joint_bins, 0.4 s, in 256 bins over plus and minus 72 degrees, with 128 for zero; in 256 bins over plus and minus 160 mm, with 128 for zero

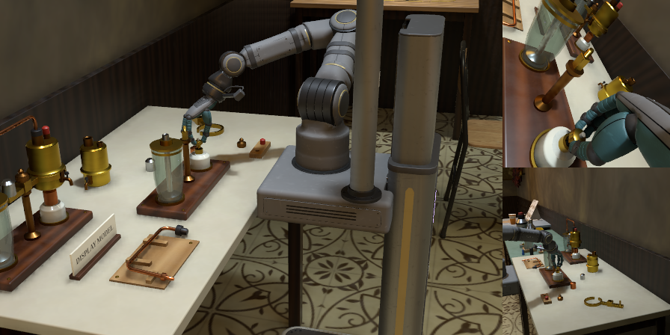R joints 102 64 94 134 -57 38 -13, 396 -28 102, -2 4 -100, 79 61 1, 14, tips 13 27 104, 20 53 105, 5 53 105. Torso joints 519. Base. Camera -230 1491 733, 28 -87 -40, -96 -29 -3

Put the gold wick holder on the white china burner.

128 129 126 128 128 128 127 0 128 128 128 128 128 128 128 128 128 128 128 128 128
